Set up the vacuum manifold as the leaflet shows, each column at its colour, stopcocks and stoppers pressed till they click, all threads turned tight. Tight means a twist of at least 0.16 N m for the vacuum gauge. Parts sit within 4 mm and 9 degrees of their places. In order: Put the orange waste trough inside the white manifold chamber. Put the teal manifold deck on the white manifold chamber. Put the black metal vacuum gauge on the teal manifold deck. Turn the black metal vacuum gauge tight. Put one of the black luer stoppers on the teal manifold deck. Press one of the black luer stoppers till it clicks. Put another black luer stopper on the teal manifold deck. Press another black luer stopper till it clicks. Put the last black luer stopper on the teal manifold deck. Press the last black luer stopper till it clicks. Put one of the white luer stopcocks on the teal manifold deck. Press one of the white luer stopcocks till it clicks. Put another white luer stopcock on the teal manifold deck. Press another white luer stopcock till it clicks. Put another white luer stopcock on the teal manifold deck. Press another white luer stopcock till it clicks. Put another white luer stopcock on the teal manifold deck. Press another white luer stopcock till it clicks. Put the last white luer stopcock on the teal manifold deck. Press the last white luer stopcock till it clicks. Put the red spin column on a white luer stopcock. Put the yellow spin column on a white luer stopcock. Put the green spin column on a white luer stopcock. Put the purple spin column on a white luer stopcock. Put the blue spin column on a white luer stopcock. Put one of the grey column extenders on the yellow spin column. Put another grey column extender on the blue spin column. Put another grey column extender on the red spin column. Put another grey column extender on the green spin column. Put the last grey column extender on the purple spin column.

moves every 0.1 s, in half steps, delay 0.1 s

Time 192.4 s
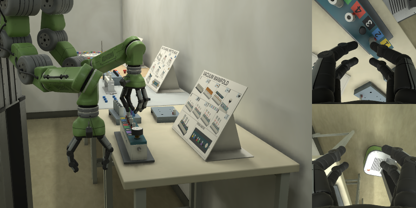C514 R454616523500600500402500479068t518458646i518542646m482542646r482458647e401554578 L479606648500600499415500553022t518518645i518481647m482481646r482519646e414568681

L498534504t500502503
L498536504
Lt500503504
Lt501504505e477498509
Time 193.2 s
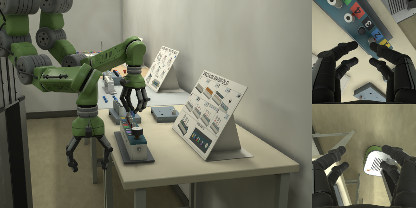C514 R453616523500600500402500479068t518458646i518542646m482542646r482458647e401555578 L478606648498600498415500553021t518518645i518481647m482481646r482519646e414565681

L498526504
L498514504t501506505
L498492504
L500472507t501507504
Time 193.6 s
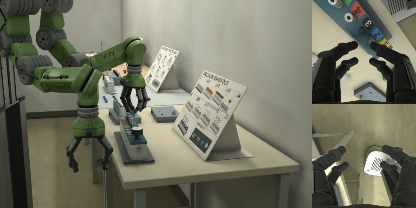C514 R454617522500600500402500479068t518458646i518542646m482542646r482458647e401555578 L478605648498600499415499553022t518518648i518481647m482481646r482519646e414565681

L510458520t501504501
L519462540t500498497
L535482563t499496496
L549504578t499496497
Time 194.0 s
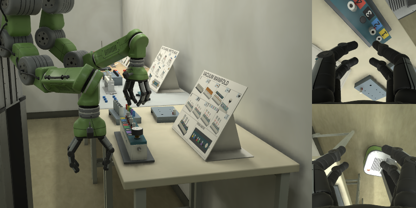C514 R454617522500600500402500479068t518458646i518542646m482542646r482458647e401555578 L482599654499600500415500553026t519522649i518481647m482481646r482519646e415561682

L555514584
L557516585
L556516586
L553514585
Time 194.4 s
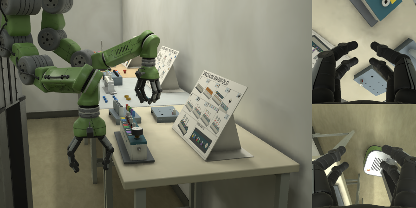C514 R454617523500600500402500479068t518458646i518542646m482542646r482458647e401555578 L494602672499600499415499553023t518520647i518481647m482481646r482519646e421561685

L553514585501502497500
L553514585
L553514585
L556514586
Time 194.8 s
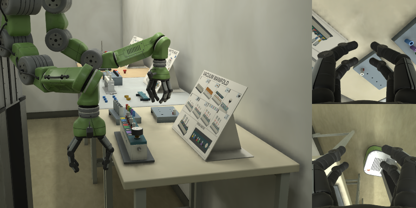C514 R454617522500600500402500479068t518458646i518542646m482542646r482458647e401555578 L506605690499600499415500553023t518520647i518481647m482481646r482519646e430560690

L557514585
L554514582
L553516580
L547518575
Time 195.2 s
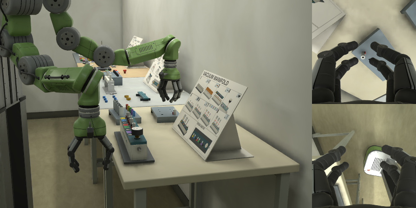C514 R454617523500600500402500479068t518458646i518542646m482542646r482458647e401555578 L518608708499600499415500553023t518519647i518480647m482481646r482519646e441557697

L536526556
L523534535
L510530517
L500520504
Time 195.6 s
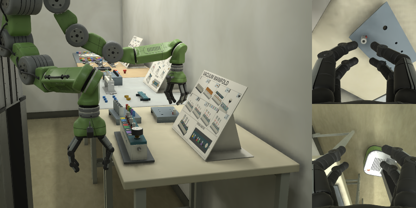C514 R454617523500600500402500479068t518458646i518542646m482542646r482458647e401555578 L525615719499600499415500553023t518519647i518480647m482481646r482519646e450552703

L497510499
hold
hold
hold
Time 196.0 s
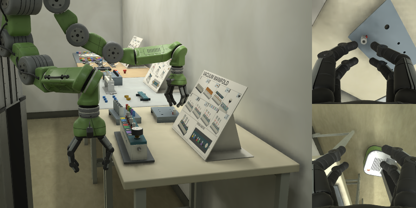C514 R454617523500600500402500479068t518458646i518542646m482542646r482458647e401555578 L526617719500600500415500553023t518519647i518481647m482481646r482519646e450553704

hold
hold
L496500498
hold
L497498499
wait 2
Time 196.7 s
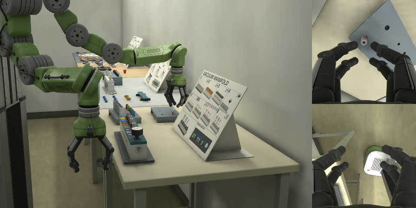C514 R454617523500600500402500479068t518458646i518542646m482542646r482458647e401555578 L525617719500600500415500553023t518519647i518481647m482481646r482519646e450553703

hold
L497510499
L497520499
L498524501
L498522501
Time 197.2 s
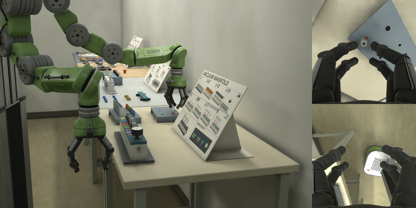C514 R454617523500600500402500479068t518458646i518542646m482542646r482458647e401555578 L525619719500600500416500554023t518519647i518480647m482481646r482519646e450554703

L498518501
L498512501
hold
hold
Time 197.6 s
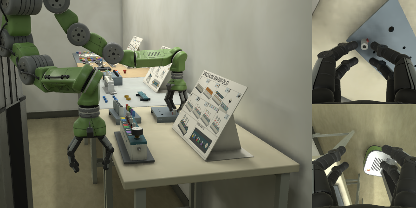C514 R454617523500600500402500479068t518458646i518542646m482542646r482458647e401555578 L526623719500600500415500553023t518519647i518481647m482481646r482519646e450554703

hold
Lt500495500i500505500m500505500r500495500
hold
Lt500495500i500505500
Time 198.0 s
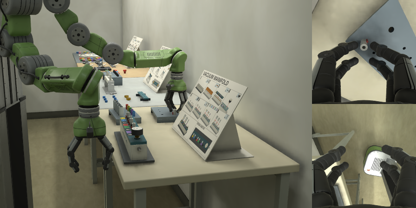C514 R454617523500600500402500479068t518458646i518542646m482542646r482458647e401555578 L525624719500600500415500553019t518517647i518482647m482482647r482518647e450554703

Lt500495500i500505500m500505500r500495500
Lt500495500i500505500m500505500r500495500
Lt500498499i500502499m500502499r500498499
Lt500496498i500507497m500505498r500495498
